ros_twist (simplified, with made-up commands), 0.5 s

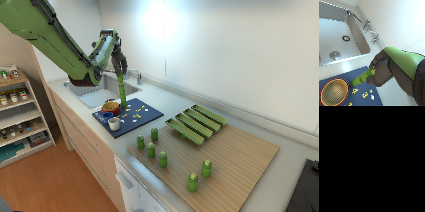R 645 -172 237, -7 1 -100, 100 -6 -7, 24, tips 15 27 124, 21 66 125, 4 66 126, -12 61 122. Base. Camera -266 -493 532, 87 9 -48, 9 -100 -3

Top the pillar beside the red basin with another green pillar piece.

twist: {linear: {x: -0.005, y: -0.001, z: -0.010}, angular: {x: -0.04, y: -0.07, z: 0.04}}
gripper: {position: 0.009}
thumb: {thumb_x: 0.000, thumb_y: 0.000, thumb_z: 0.000}
index: {index_x: 0.000, index_y: 0.000, index_z: 0.000}
middle: {middle_x: 0.000, middle_y: 0.000, middle_z: 0.000}
ring: {ring_x: 0.000, ring_y: 0.000, ring_z: 0.000}
cmd_vel: {linear: {x: 0.000, y: 0.000}, angular: {z: 0.000}}
